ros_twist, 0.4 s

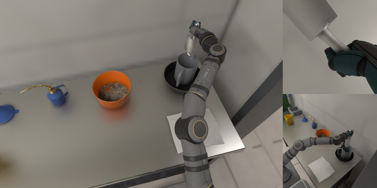R 749 -220 377, 80 -59 0, 59 80 -4, 0, tips 34 70 71, 16 34 53, 3 38 58. Camera 75 217 963, 52 -13 -84, -24 -97 0

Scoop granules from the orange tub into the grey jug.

twist: {linear: {x: -0.039, y: 0.022, z: -0.043}, angular: {x: 0.67, y: -0.10, z: -0.06}}
gripper: {position: 0.000}
thumb: {thumb_x: 0.000, thumb_y: 0.000, thumb_z: 0.000}
index: {index_x: 0.000, index_y: 0.000, index_z: 0.000}
middle: {middle_x: 0.000, middle_y: 0.000, middle_z: 0.000}
